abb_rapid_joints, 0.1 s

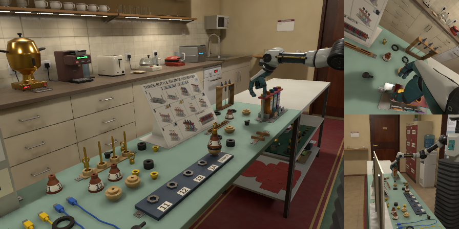R joints 23 46 59 38 -62 7, 454 -633 146, -12 7 -99, 87 -47 -14, 46, tips 15 12 125, 24 73 125, 7 73 125, -10 40 65, -22 39 59. Torso joints 459. Base. Camera 333 780 459, 39 -87 -29, -92 -40 -3
MoveAbsJ [23.3,46.1,58.9,38.1,-61.9,7.1], vmax, fine, tool0;
g_MoveTo 45.9;
Set_thumb [15.4,12.1,125.0];
Set_index [23.7,73.0,125.1];
Set_middle [6.5,73.0,125.3];
Set_ring [-9.9,40.5,65.5];
Set_little [-21.6,38.9,59.3];
Set_torso [459.0];
Set_base [0.0,0.0,0.0];

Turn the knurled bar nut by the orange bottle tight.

MoveAbsJ [33.8,43.8,45.3,35.7,-59.2,-1.2], vmax, fine, tool0;
g_MoveTo 34.7;
Set_thumb [16.4,24.1,124.0];
Set_index [23.7,72.6,125.1];
Set_middle [6.5,72.9,125.3];
Set_ring [-9.9,40.5,65.8];
Set_little [-21.6,39.0,59.2];
Set_base [0.0,0.1,0.0];
